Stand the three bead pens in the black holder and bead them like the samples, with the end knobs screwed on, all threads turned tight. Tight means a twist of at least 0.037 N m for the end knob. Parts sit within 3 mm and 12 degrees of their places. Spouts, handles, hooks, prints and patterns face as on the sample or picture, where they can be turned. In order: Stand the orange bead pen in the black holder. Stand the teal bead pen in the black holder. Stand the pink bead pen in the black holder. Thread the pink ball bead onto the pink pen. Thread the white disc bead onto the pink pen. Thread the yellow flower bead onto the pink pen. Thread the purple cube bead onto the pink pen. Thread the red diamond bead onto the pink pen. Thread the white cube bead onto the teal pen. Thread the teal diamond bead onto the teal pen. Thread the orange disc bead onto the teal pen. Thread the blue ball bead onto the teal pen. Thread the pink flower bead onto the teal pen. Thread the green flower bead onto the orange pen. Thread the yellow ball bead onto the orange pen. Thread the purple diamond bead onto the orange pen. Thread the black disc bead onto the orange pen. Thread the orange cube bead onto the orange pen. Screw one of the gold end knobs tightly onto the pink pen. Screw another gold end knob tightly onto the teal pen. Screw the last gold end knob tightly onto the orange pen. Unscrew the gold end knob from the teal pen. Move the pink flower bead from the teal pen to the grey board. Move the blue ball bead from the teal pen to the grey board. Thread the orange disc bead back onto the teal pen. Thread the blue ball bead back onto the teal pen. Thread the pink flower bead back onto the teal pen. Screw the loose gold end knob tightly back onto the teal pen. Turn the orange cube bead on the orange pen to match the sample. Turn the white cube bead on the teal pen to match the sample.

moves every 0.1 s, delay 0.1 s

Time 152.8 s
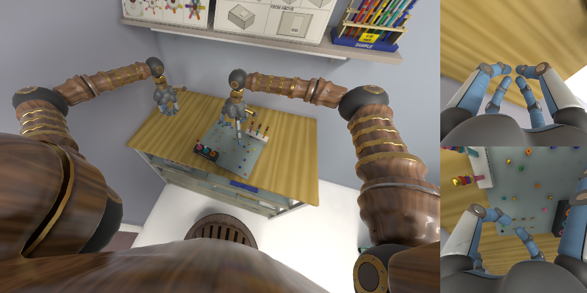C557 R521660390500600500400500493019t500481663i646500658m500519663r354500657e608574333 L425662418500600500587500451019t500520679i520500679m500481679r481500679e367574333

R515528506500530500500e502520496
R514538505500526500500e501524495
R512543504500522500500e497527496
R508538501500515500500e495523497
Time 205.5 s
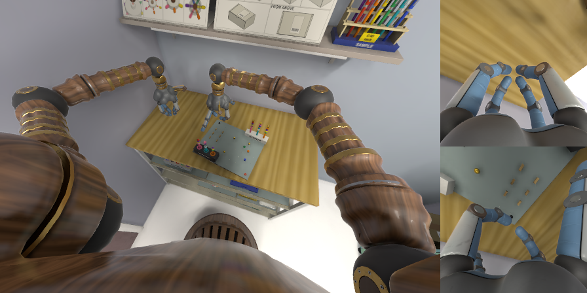C557 R499670413500600498422501562019t500481663i639500664m500519663r353500657e570582341 L425662418500600500587500451019t500520679i520500679m500481679r481500679e367574332

R503534513
R502522505503499500500
hold
hold
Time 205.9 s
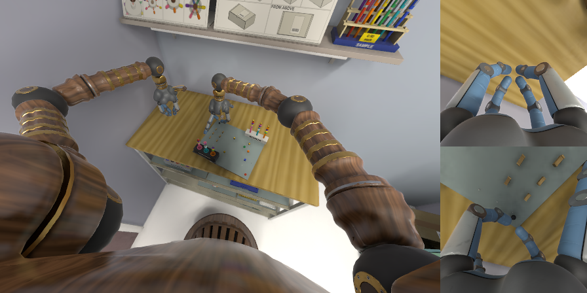C557 R500683419500600500420500559019t500481663i645500658m500519663r353500657e565588339 L425662418500600500587500451019t500520679i520500679m500481679r481500679e367574332

R500499498
hold
hold
R500505498499500500500
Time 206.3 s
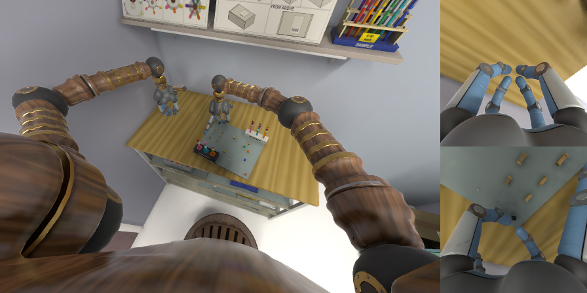C557 R500683419500600501420500560019t500481663i646500658m500519663r353500657e565588340 L425662418500600500587500451019t500520679i520500679m500481679r481500679e367574332

R500512497
R500512497
R500508498t500503500m500498500
R501504498t500505500m500495500
